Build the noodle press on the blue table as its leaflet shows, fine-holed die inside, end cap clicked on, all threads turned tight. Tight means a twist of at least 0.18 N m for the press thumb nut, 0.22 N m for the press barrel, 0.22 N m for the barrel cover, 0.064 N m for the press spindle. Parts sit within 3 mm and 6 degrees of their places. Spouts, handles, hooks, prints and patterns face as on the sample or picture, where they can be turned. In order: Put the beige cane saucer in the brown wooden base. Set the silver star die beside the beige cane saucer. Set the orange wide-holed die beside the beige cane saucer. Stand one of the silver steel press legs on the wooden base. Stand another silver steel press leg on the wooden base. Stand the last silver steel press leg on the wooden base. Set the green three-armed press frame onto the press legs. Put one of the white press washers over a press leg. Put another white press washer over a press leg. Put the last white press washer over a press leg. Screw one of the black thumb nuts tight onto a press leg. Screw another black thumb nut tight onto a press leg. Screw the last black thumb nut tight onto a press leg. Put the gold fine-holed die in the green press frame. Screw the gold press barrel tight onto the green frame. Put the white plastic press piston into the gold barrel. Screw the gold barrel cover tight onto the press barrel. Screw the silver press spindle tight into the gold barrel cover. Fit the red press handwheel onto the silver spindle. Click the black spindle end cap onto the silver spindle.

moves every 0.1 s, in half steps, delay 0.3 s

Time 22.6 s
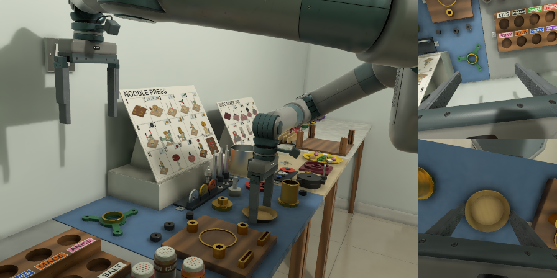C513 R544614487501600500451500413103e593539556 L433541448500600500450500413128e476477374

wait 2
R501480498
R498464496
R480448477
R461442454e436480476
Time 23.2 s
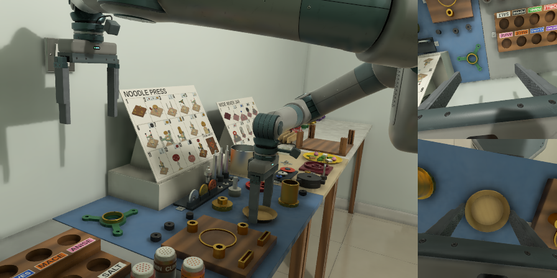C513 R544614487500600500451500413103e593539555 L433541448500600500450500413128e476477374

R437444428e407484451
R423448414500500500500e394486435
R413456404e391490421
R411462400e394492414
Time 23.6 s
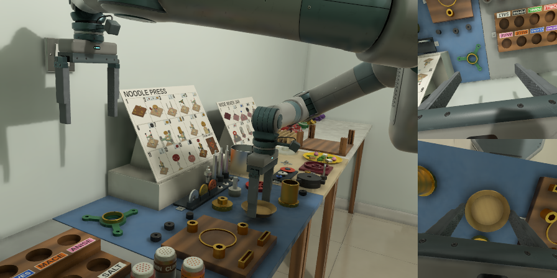C513 R542608485500600500451500413103e589537554 L433540448500600500450500413128e476477374

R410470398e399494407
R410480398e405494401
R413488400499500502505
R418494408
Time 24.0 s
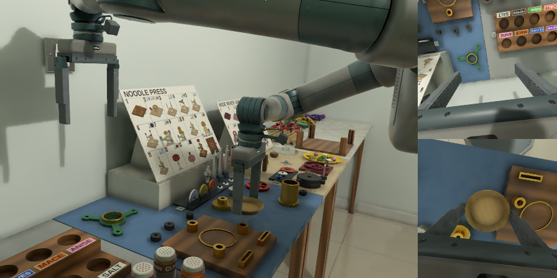C513 R531601473501600500451501413104e573535543 L433541448500600500450500413128e476477374

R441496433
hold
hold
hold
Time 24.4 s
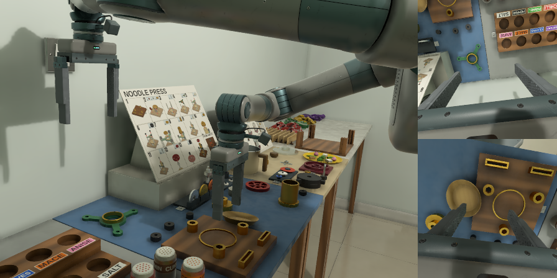C513 R515598456501600500451501413099e559535528 L433541447500600500450500413128e476477373

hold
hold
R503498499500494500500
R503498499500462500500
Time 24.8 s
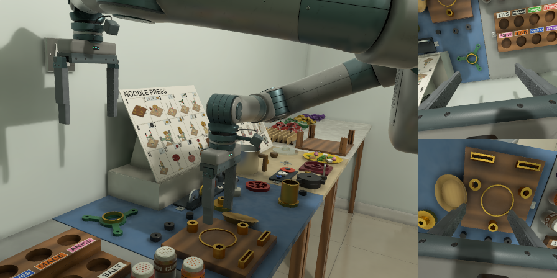C513 R511598451500600500451500413099e555535523 L433541447500600500450500413128e476477373

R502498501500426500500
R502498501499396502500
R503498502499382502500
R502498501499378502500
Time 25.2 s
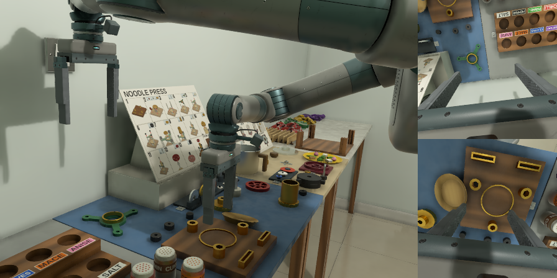C513 R511598451500600500454500411099e555534523 L433541447500600500450500413128e476477373

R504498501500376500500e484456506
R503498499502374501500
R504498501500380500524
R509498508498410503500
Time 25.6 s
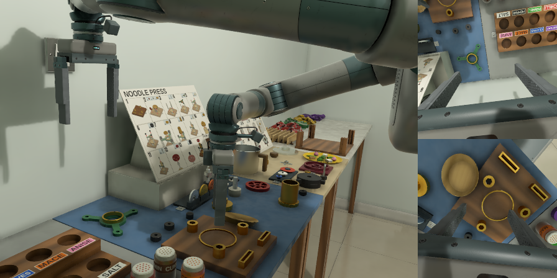C513 R511598451500600500502500400099e554530525 L433541447500600500450500413128e476477373

R516498518497444505500
R530498537490470510500
R544498552485480514500
R558500571479482517500
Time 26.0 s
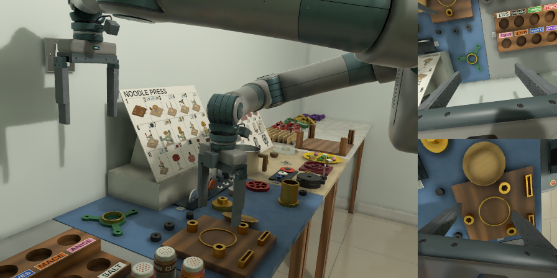C513 R511598451500600500567500425123e552523526 L433541447500600500450500413128e476477373

R566500581476480518500
R567500582476480518500
R564500577477482516500
R552498559481486514500
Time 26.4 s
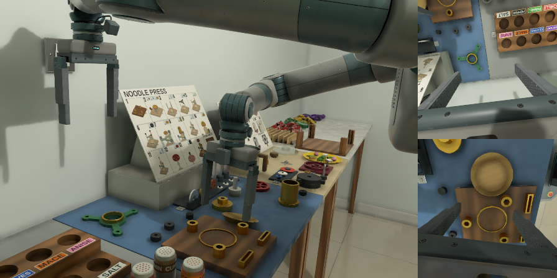C513 R515598456495600495576500435123e560524537 L433541447500600500450500413128e476477373

R537498542486490510500
R523498523
hold
hold
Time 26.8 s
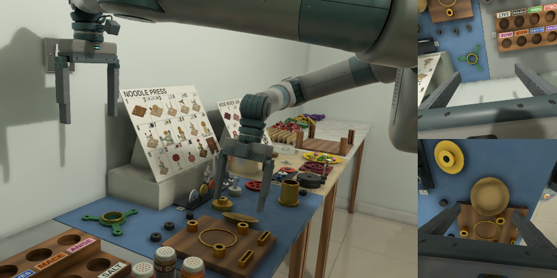C513 R525598470486597480583500444123e580525555 L433540448500600500450500413128e476477373

hold
hold
R501506498
R501514498e497502498
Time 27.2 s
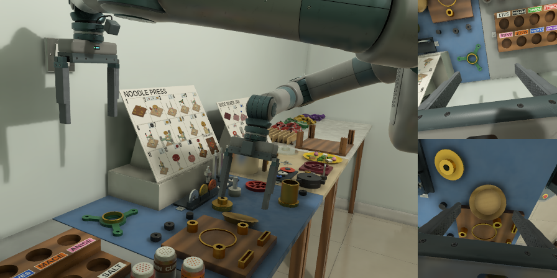C513 R528598473485596476585500447123e586525559 L433541448500600500450500413128e476477373

R499530494
R497544493
R498554492
R498558492
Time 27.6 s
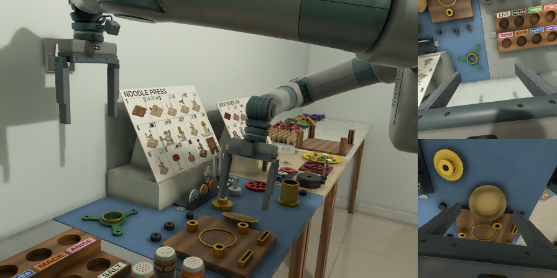C513 R528600473485596476584500446123e586525559 L433541448500600500450500413128e476477374

R498548492
R499536494
R501520496
hold
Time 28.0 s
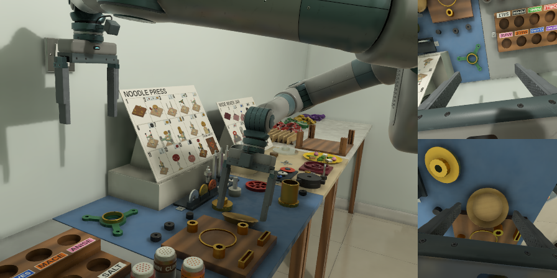C513 R527608472485596476585500447123e586529557 L433541448500600500450500413128e476477373

R501502498
R501500498500500500476
hold
hold
